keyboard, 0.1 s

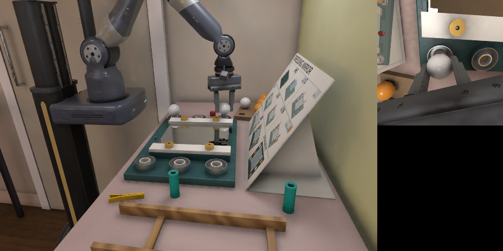R 116 299 895, 0 100 -1, -99 0 -16, 41. Base. Camera 375, -2 37 93, 100 5 0

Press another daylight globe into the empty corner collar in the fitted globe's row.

> f5 x9
